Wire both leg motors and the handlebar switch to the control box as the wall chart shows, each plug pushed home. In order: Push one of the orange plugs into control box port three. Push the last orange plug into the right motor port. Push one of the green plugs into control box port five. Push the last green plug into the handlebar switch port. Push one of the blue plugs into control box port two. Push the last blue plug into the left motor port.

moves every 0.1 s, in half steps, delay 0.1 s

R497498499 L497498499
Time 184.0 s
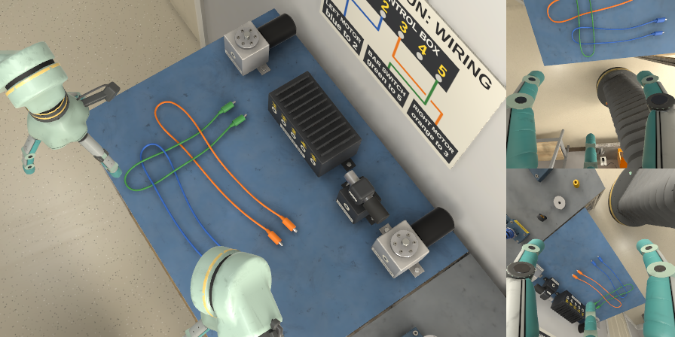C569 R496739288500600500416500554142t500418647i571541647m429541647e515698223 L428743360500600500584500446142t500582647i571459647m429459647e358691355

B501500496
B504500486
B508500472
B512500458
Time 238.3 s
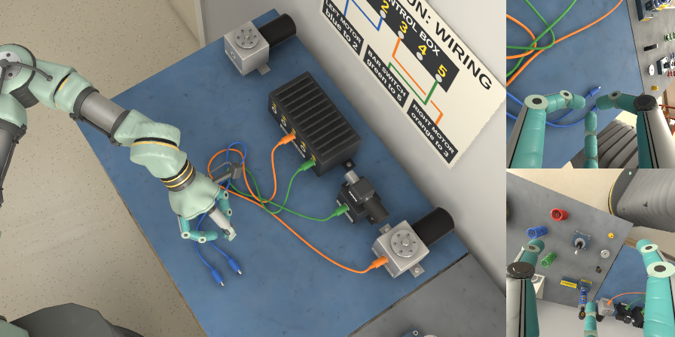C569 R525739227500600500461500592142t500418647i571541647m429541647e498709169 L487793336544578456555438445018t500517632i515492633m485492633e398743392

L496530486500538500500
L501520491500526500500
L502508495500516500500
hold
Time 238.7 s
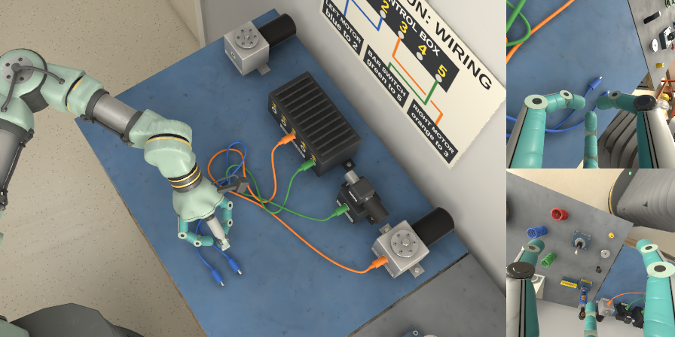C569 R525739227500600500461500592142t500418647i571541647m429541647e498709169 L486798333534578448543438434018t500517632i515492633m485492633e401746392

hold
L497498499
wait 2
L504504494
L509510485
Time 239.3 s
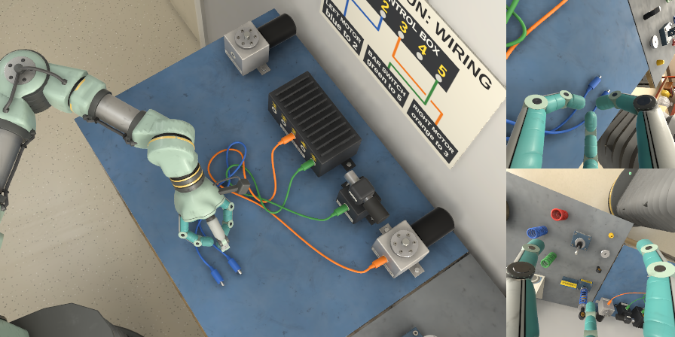C569 R525739227500600500461500592142t500418647i571541647m429541647e498709169 L486798333532579447542438433018t500517632i515492633m485492633e402746392

L518522475
L522530471502500499500
L522538471
L518538477
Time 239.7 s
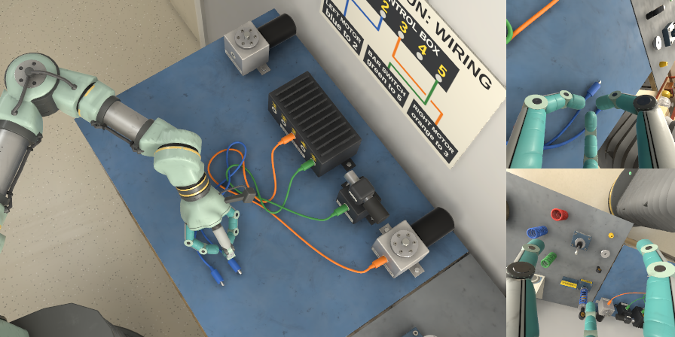C569 R525739227500600500461500592142t500418647i571541647m429541647e498709169 L489802330532579447542438433018t500517632i515492633m485492633e406747391

L509530485
L503518492t500496500i496502500m504502500
L500508496t500495500i495502500m505503500
L498504496t500495500i495502500
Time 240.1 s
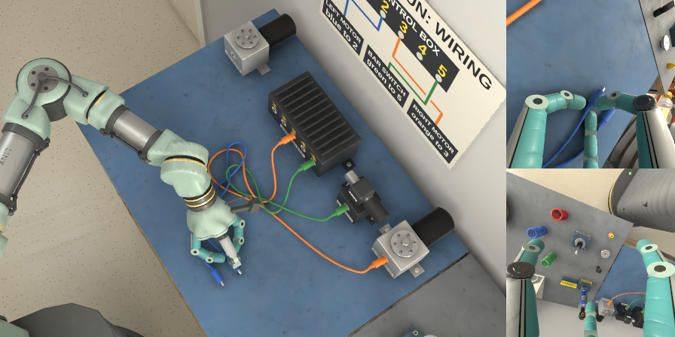C569 R525739227500600500461500592142t500418647i571541647m429541647e498709169 L491807327532579448542439433015t500515632i514492633m487492633e410750390

L497504497t500496500i495502499m505503499
L497506499t500501500i495503499m505503499
Li496503500m505503500
Lt500499500i498501499m503501498
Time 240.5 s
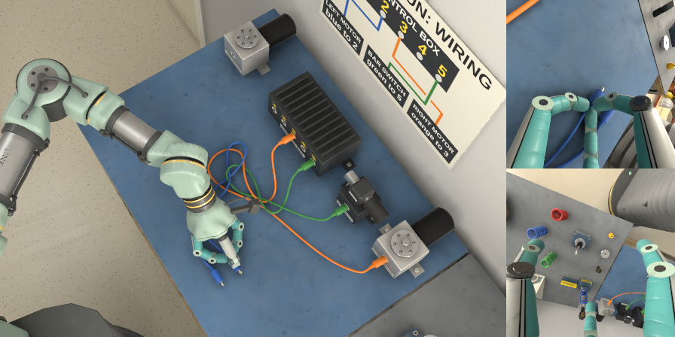C569 R525739227500600500461500592142t500418647i571541647m429541647e498709169 L491807327533579448541438433007t500513632i509495633m491495633e410750390

Lt500496499i496502497m505502496
Lt500495498i495501496
hold
Li495502496m506502496
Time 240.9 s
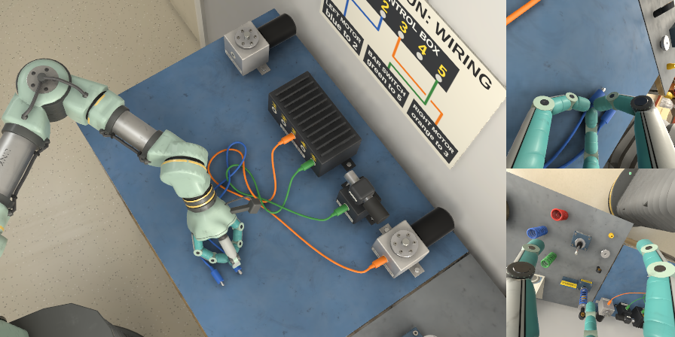C569 R525739227500600500461500592142t500418647i571541647m429541647e498709169 L491807327533579448541438433007t500513632i509495633m491496633e410750390

Lt500495498m507503495
Li494503495
L497500499t500495498i493504494m508504494
L497490499e504488498
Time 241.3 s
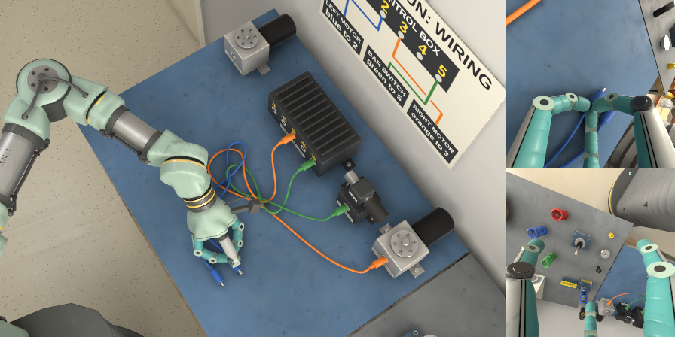C569 R525739227500600500461500592142t500418647i571541647m429541647e498709169 L491807327533579448541438433006t500512631i509495633m491496633e410750390

L497474499500492500500t500494498i491505493m509504493
L497456499499482498500m510505492
L499440509499470498500t500496498i490504492m511504492
L501434523499460498500t500496499i489505492m512504492
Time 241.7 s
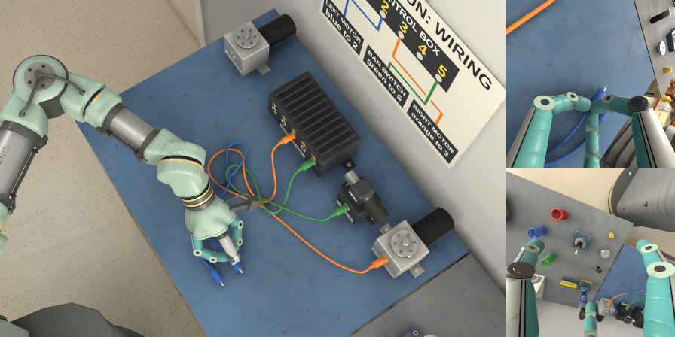C569 R525739227500600500461500592142t500418647i571541647m429541647e498709169 L491803327536579450545438436002t500508629i509497632m491497632e409748390

L504436544500454500500t500496498i488505491m513505491
L507450562500450500500
L510466574499450498500t500495498i487506491
L511478582499450498500
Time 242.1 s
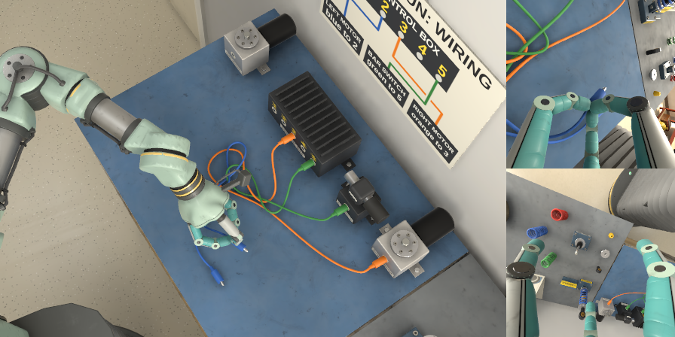C569 R525739227500600500461500592142t500418647i571541647m429541647e498709169 L493794335548578460560438450001t500507629i509497633m491497633e403743391

L510486585499450498500
L511492587499450498500
L513494586499450498500t500495497i487506490m514506490
L513496586501450497500
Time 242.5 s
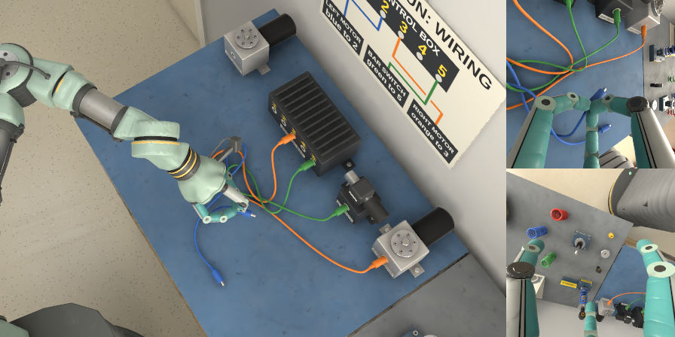C569 R525739227500600500461500592142t500418647i571541647m429541647e498709169 L495792350558577475571437469001t500507630i509497633m491497633e397742392

L512496584501450497500
L514498583501448497500e500498500
L514498583499448498500e502492499
L516500584499450498500e510494498
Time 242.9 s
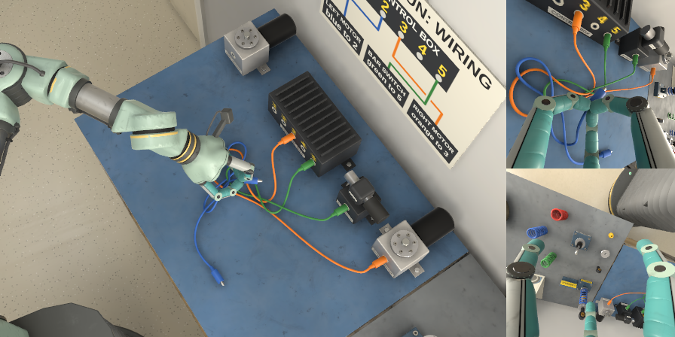C569 R525739227500600500461500592142t500418647i571541647m429541647e498709169 L498792365564577493576436491001t500507630i509497633m491497634e394743393

L518504584502450499500
L522506582502450499500
L524512577502450499500
L529520573501450497500
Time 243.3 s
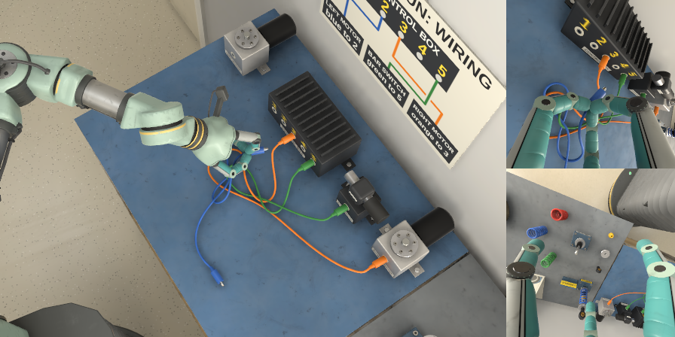C569 R525739227500600500461500592142t500418647i571541647m429541647e498709169 L501793380563577512575436514001t500507630i509497633m491497634e396742393

L531524558501450497500
L530528539501454497500
L525522522502462499500
L514516512502474499500
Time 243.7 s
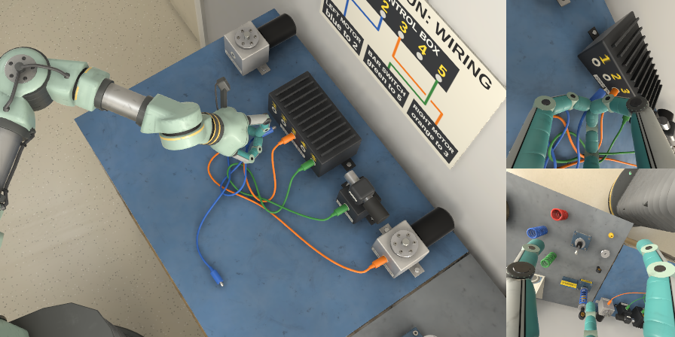C569 R525739227500600500461500592142t500418647i571541647m429541647e498709169 L506797390559576529568435534001t500507630i509497633m491497634e403744391

L506506504502484499500
hold
hold
hold
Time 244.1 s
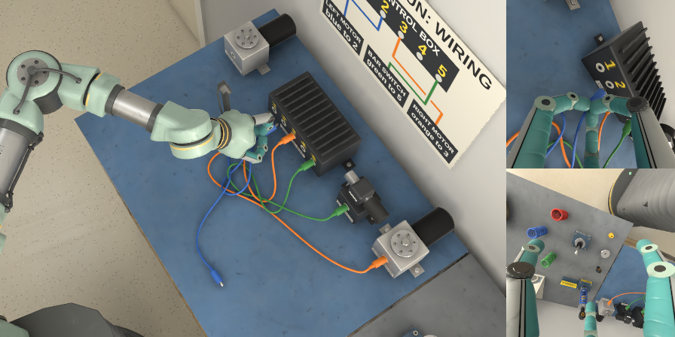C569 R525739227500600500461500592142t500418647i571541647m429541647e498709169 L508799391556575535564434540001t500507630i509497633m491497634e407744390

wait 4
L499496498
hold
hold
L506496498
L511496500500498500500
L513498501
L512498502
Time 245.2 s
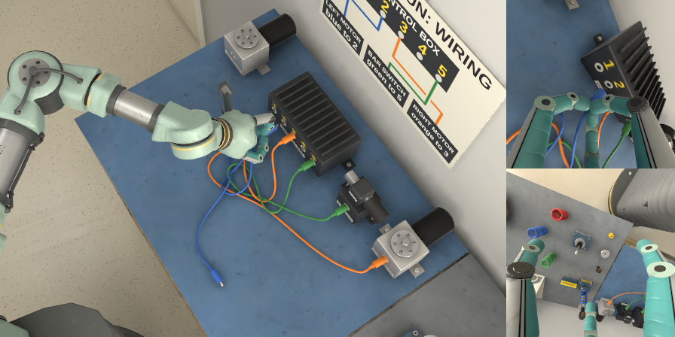C569 R525739227500600500461500592142t500418647i571541647m429541647e498709169 L508799391556575535564434540001t500507630i509497633m491497634e408744390

L511498504
L511496506
L510496509
L512494508
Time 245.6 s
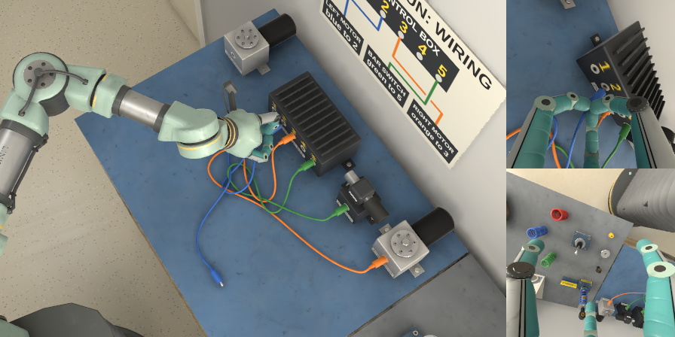C569 R525739227500600500461500592142t500418647i571541647m429541647e498709169 L511799392555576535564435540001t500507630i509497633m491497634e410744389

L514492512
L518492512
L519492514
L522494515t500495497i486508489m514507489
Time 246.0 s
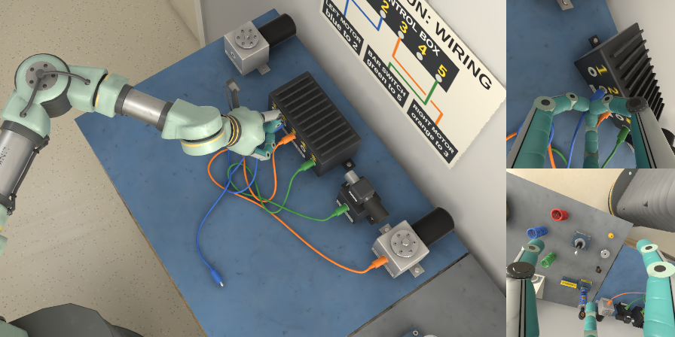C569 R525739227500600500461500592142t500418647i571541647m429541647e498709169 L512799393555576535564435541001t500506630i509495633m491496634e412745389

L519494514
L512492508
L505492502
L498494496
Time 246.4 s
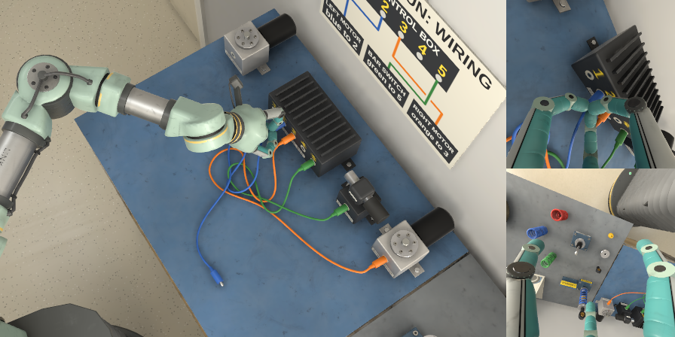C569 R524739227500600500461500592142t500418647i571541647m429541647e498709169 L513799394554576535564435541001t500505629i509494633m491495634e413745388

L493496494
L490496491
hold
hold
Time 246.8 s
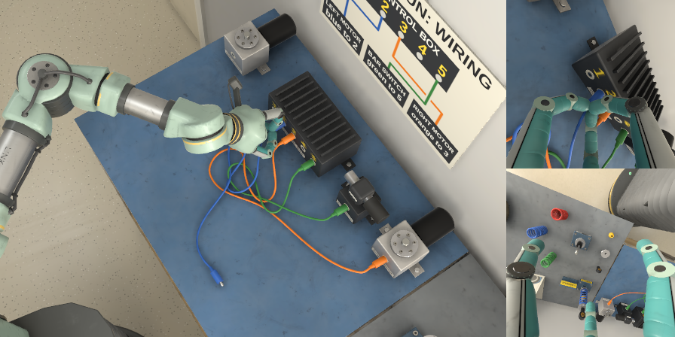C569 R525739227500600500461500592142t500418647i571541647m429541647e498709169 L513799393555576535564435541001t500506630i509495634m491496634e412745389

hold
hold
hold
hold
L493496494t500498498i490504492m510504492
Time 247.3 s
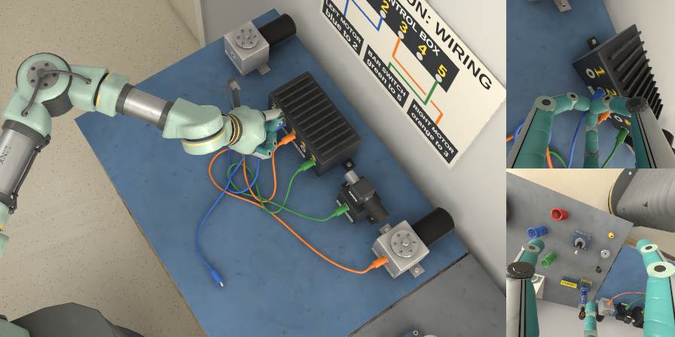C569 R525739227500600500461500592142t500418647i571541647m429541647e498709169 L512799393555576535564434540001t500507631i509497634m491497634e411745389

L492496492t500505500i499499496m501498496
L491494493t500509502i505495499m495495499
L491486493500502500500t500509502i506494499m493493499
L488474492500504500500i507495501m493493501
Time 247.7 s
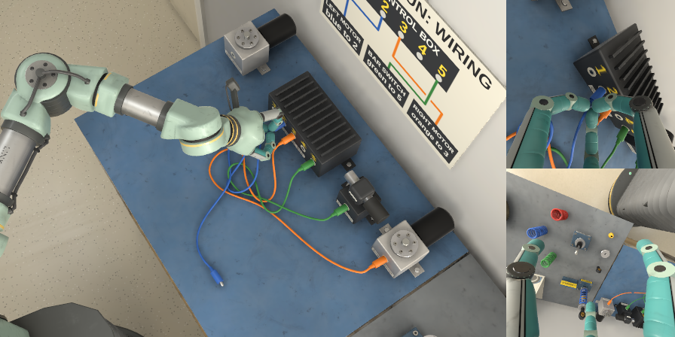C569 R525739227500600500461500592142t500418647i571541647m429541647e498709169 L512799392555576535564434540008t500513631i510494632m490495632e411745389

L479462481500516500500i503498500m496497500e478478505
L467452464500528500500m499499500
L454454444498538501500
L448464429499544503500m501501500
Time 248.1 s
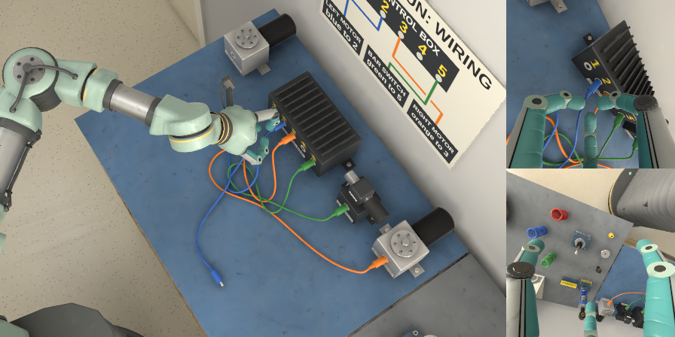C569 R525739227500600500461500592142t500418647i571541647m429541647e498709169 L508793389559575530568434534019t500517632i515491632m485491632e407742390

L446476419499548503500
L447484416499550503500
L448488414498550501500
L448492414498550501500
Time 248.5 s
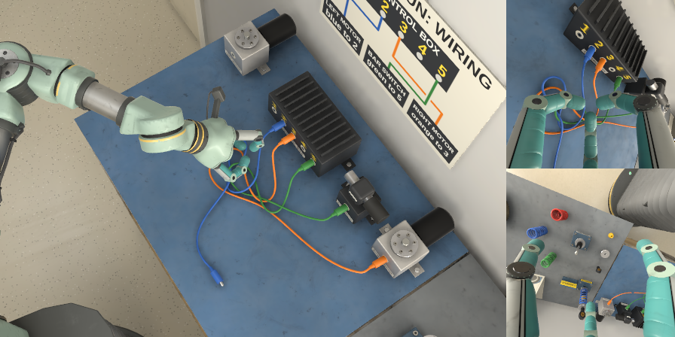C569 R525739227500600500461500592142t500418647i571541647m429541647e498709169 L499789375563576513575436514018t500517632i515491632m485492632e397740392

L448494414499550503500
L450494413499550503500
L450494413499550503500
L451496412499550503500e483494501
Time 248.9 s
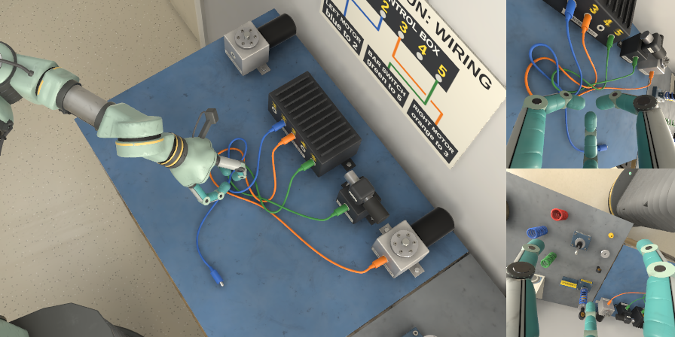C569 R525739227500600500461500592142t500418647i571541647m429541647e498709169 L491788360563577494577436492018t500517632i515491632m486492632e390741393

L450500413501550502500
L451502412501550502500
L453504411499550503500
L456508412499550503500
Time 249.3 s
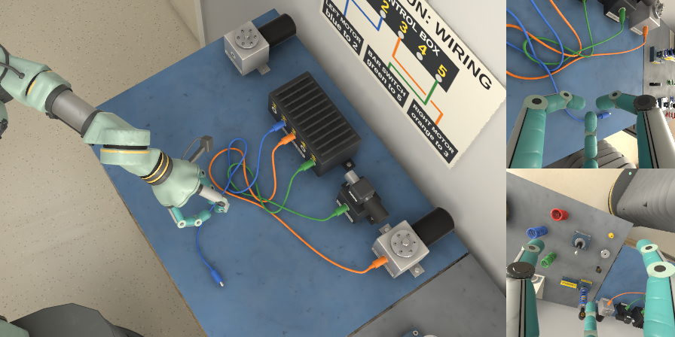C569 R525739227500600500461500592142t500418647i571541647m429541647e498709169 L483789345558578477572437470018t500517632i515491632m486492632e387741393

L462520416499550503500
L471530421501548502500
L483538440500546500500
L496540460500542500500
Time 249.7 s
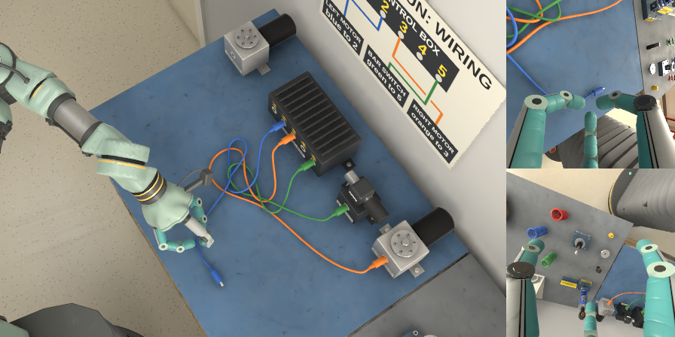C569 R525739227500600500461500592142t500418647i571541647m429541647e498709169 L477792331548579462562438451018t500517632i515491632m486492632e390742393

L502530480500532500500
L502518490500520500500
L500506496
hold
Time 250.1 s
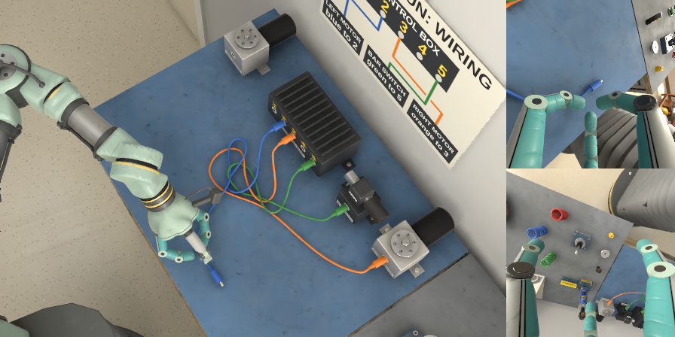C569 R525739227500600500461500592142t500418647i571541647m429541647e498709169 L477798327541579454552438441018t500517632i515491632m486492632e394744393

hold
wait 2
L504504494
L511512489501502502500
L520522481
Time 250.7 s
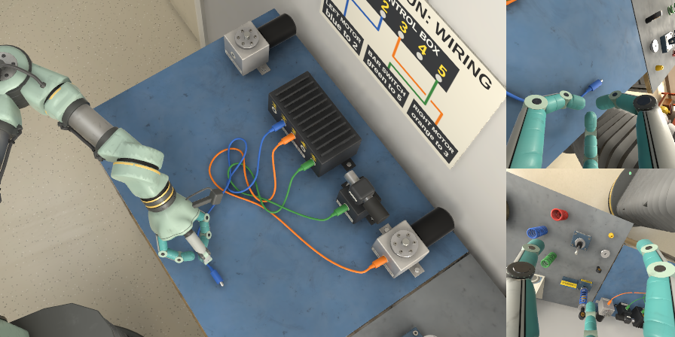C569 R525739227500600500461500592142t500418647i571541647m429541647e498709169 L477798327541579454552438441018t500517632i515491632m486492632e395744393

L527530476
L526538474e548512490
L519538479e540512492
L512530486
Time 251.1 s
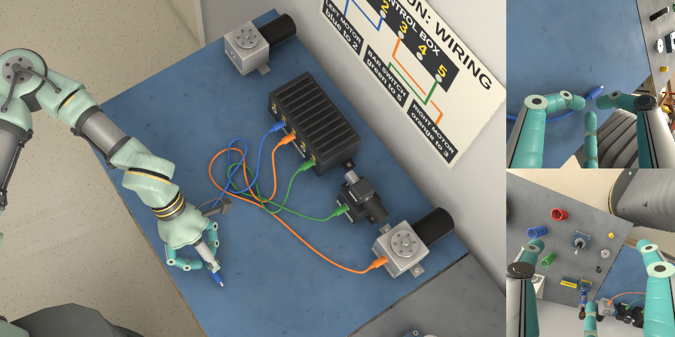C569 R525739227500600500461500592142t500418647i571541647m429541647e498709169 L481803323539579453552439440018t500517632i515491632m486492632e402746392

L504518494t500496500i497502500m503502500
L499512498500502500500t500495500i496502500m504502500
Li496502500m504502500
L497504499t500496500i496502500m504502500
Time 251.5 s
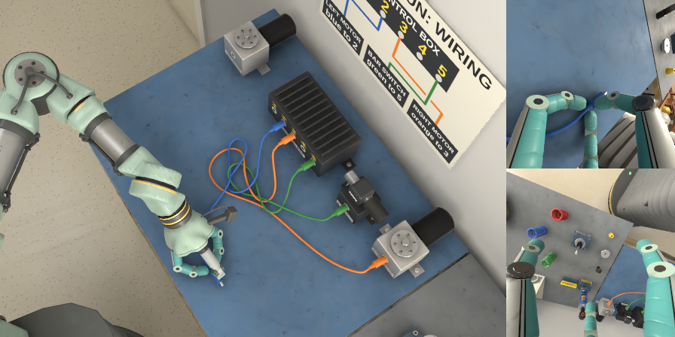C569 R525739227500600500461500592142t500418647i571541647m429541647e498709169 L483807322539579453552439440013t500514632i513493632m487493632e405747391

L499504498500500500500t500501500i496502500m504502500
Li496502500m500501500
Li496502500m500500499
L500504500i496502500m499499500
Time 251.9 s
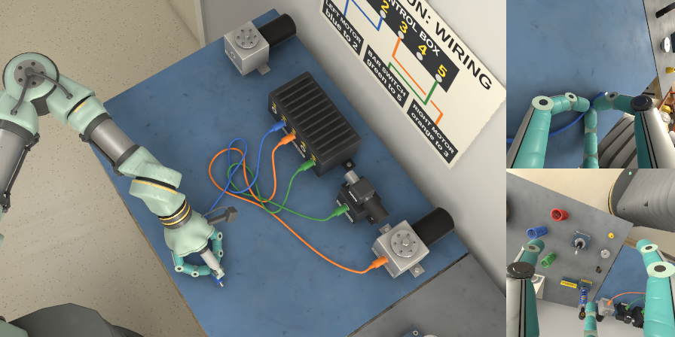C569 R525739227500600500461500592142t500418647i571541647m429541647e498709169 L483807322539579453551439440008t500514632i509495632m490495633e405747391

Lt500499500i498501499m503501499
Lt500497499i496502497m506502497
hold
Li496502496
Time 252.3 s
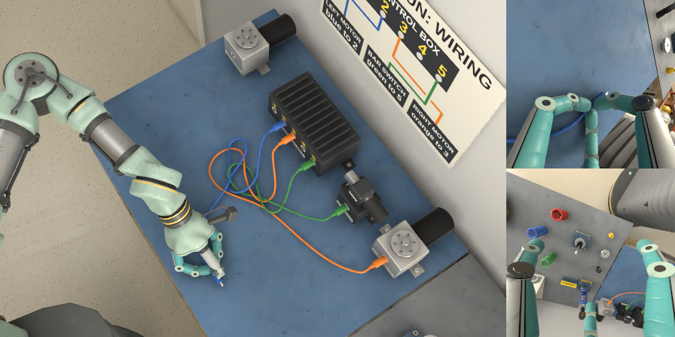C569 R525739227500600500461500592142t500418647i571541647m429541647e498709169 L483807322539579453551439440007t500514632i508496633m489495632e405748391

Lt500496498i495502495m507503496
L499496498
L497484499t500495498i493503495m508504495
L500462504500494500500
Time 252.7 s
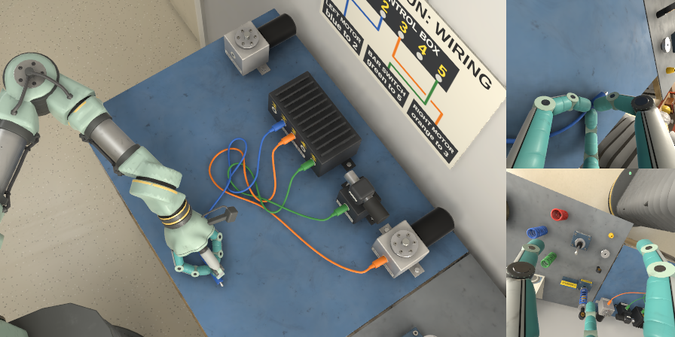C569 R525739227500600500461500592142t500418647i571541647m429541647e498709169 L483807322539579453551439440006t500513631i508496633m490495632e405748391

L498436512500484500500t500496498i491504493m509505494
L493426535500472500500t500497499i490504493m510504494
L489430570499462498500i491503494
L487448606499456498500
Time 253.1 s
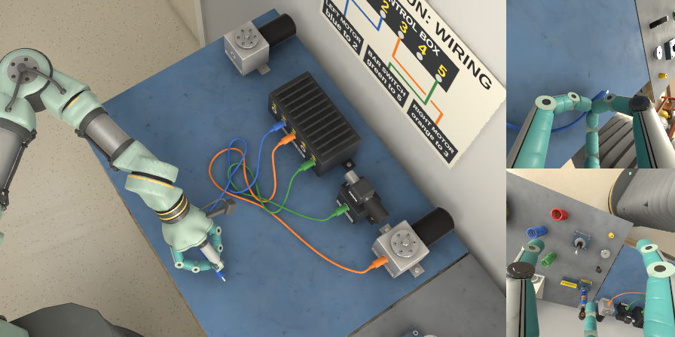C569 R525739227500600500461500592142t500418647i571541647m429541647e498709169 L483800324542579456556439444002t500509629i508498632m491497632e402744392

L487464627499454498500
L488476635499452498500i490503494e418502507
L488486635499452498500e425506504
L487490636501452497500e433508500
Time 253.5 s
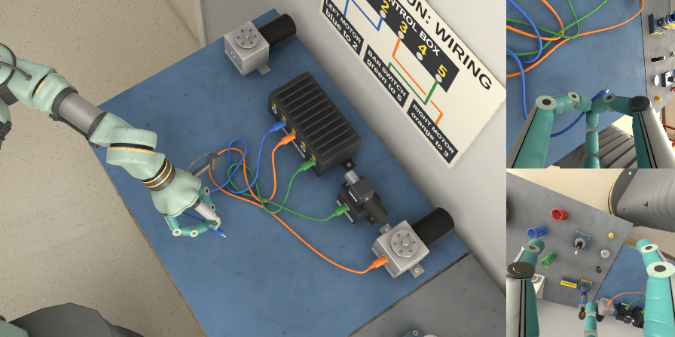C569 R525739227500600500461500592142t500418647i571541647m429541647e498709169 L481793343553578468568438460002t500509630i508498632m491497632e387743394

L487494636502452499500t500497499e439508500
L487496636502452499500
L488496635499452498500
L488498635501452497500m510503493
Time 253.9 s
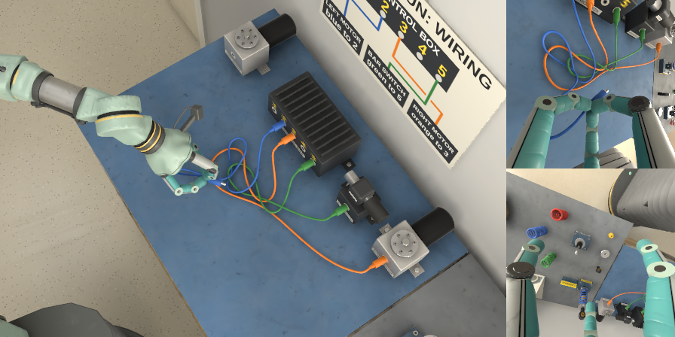C569 R525739227500600500461500592142t500418647i571541647m429541647e498709169 L480792367560578484575437480002t500509630i508498633m491497633e376744394

L488498635501452497500
L488498635502452499500
L490498635502452499500
L492500634502452499500
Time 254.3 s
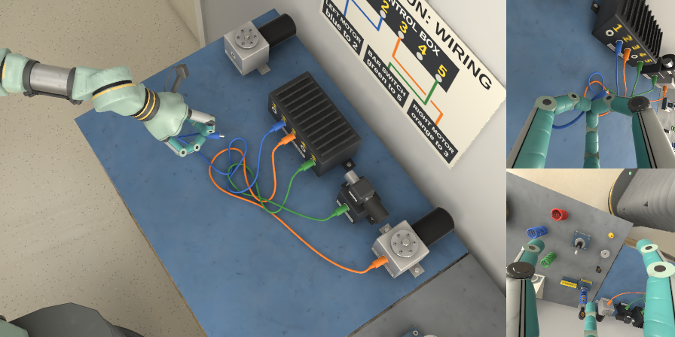C569 R525739227500600500461500592142t500418647i571541647m429541647e498709169 L478792390564577501577436502002t500509630i508498633m491497633e370746393

L495504635501452497500i489504493m511504493
L500510633501452497500t500496498i488504491m512504492e527492502
L505514628503452497500t500495497i487505490m513505490e537496504
L514520609504454498500t500494497i486505490m514505490e552494504
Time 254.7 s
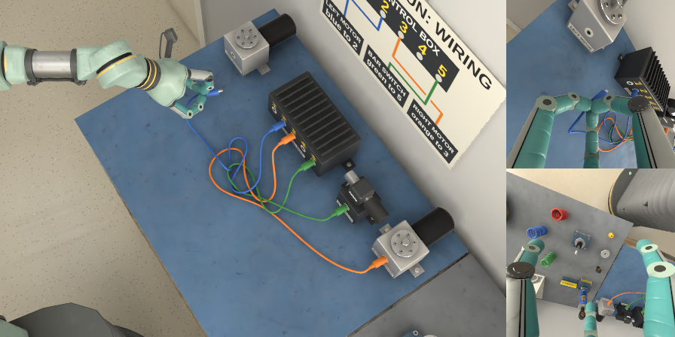C569 R525739227500600500461500592142t500418647i571541647m429541647e498709169 L477793414561577518573436523002t500509630i508498633m491497633e371747393

L521528580504456498500
L523528549502464499500i486506489
L519520524502474499500
L510510509502486499500t500497498i489504492m511504492
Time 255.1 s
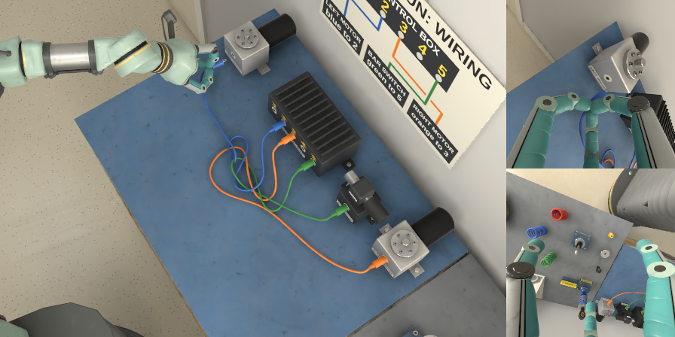C569 R525739227500600500461500592142t500418647i571541647m429541647e498709169 L480798430555576534565435540001t500508630i508498633m491497633e378746394

hold
hold
hold
hold
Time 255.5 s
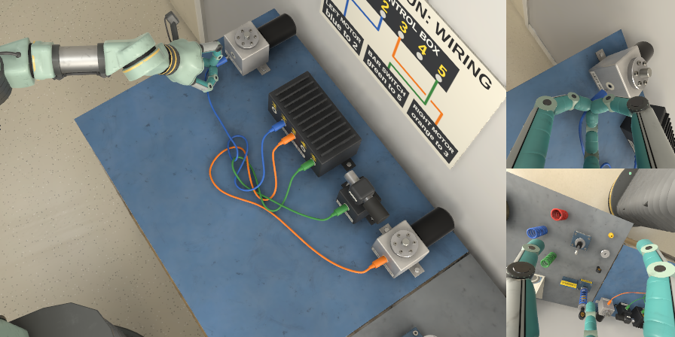C569 R525739227500600500461500592142t500418647i571541647m429541647e498709169 L481799432553576537562435543001t500508630i508498633m491497633e381746394

hold
L499496498
hold
L503496501500502500500
L503498503502504499500
L507498506
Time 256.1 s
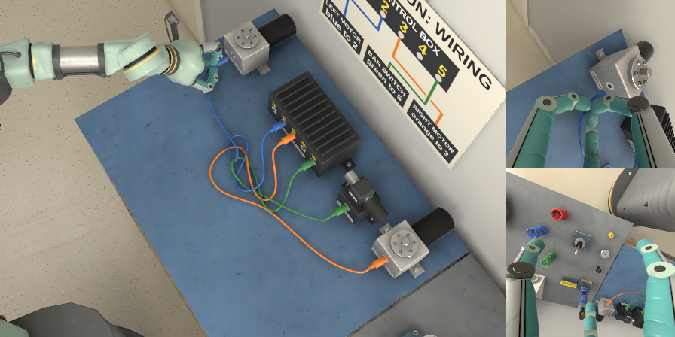C569 R525739227500600500461500592142t500418647i571541647m429541647e498709169 L481799432554576537562435543001t500508630i508498633m491497633e381746394

L507498506
L509496505
L511496504
L512494503
